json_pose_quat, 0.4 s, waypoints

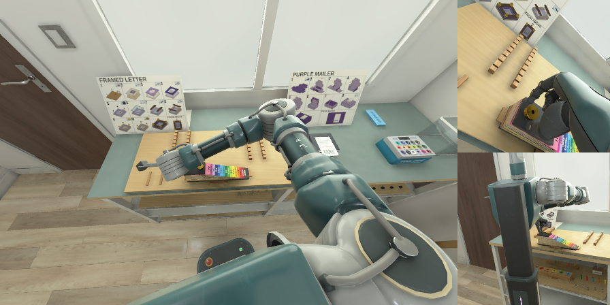R 473 48 897, 0 0 -100, 97 -25 0, 15, tips 6 26 125, 23 67 126, 7 45 69, -10 42 62, -21 40 56. Base. Head -18 56. Camera 121 -24 1467, 53 -17 -83, -31 -95 0
{"arm": {"position": [0.473, 0.048, 0.897], "rotation": [0.001, -0.792, -0.610, 0.001], "gripper": 0.015, "thumb": [0.006, 0.026, 0.125], "index": [0.023, 0.067, 0.126], "middle": [0.007, 0.045, 0.069], "ring": [-0.010, 0.042, 0.062], "little": [-0.021, 0.040, 0.056]}, "base": [0.000, 0.000, 0.000], "head": [-0.319, 0.977]}

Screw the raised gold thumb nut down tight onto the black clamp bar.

{"arm": {"gripper": 0.000, "thumb": [0.006, 0.043, 0.123], "index": [0.025, 0.051, 0.122], "middle": [0.007, 0.045, 0.068]}}
